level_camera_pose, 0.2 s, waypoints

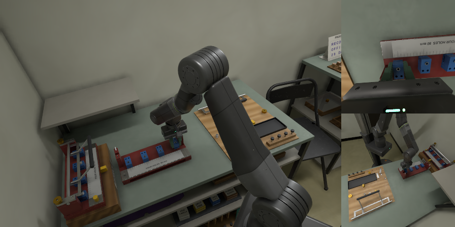R -53 779 719, 0 100 0, -93 0 -37, 27. Base. Camera 851, -6 63 77, 99 10 0
R487695430500600500407500463027 B500500500

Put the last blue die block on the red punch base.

R487696429500600500407500463000
